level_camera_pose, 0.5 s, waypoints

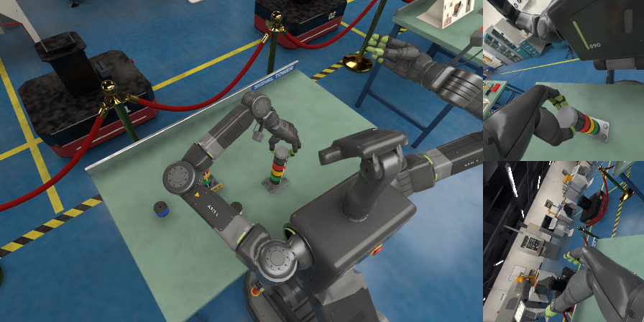R 359 408 646, -93 -7 36, 33 27 91, 96, tips 15 -12 123, 21 106 124, 4 106 125, -13 107 122, -28 104 102. L 150 751 549, 0 100 1, -99 0 15, 42, tips 16 -18 124, 24 -75 125, 6 -75 125, -10 -43 56, -22 -42 51. Base. Camera 970, 1 83 56, 100 -1 0
R590602412407493536533527591096t500500500i500500500m500500500r500500500l500500500 L538688387500600501401500515042t500500500i500500500m500500500r500500500l500500500 B500500500

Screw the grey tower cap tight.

L537687387500600500401500516049t500503500i500497500m500497500
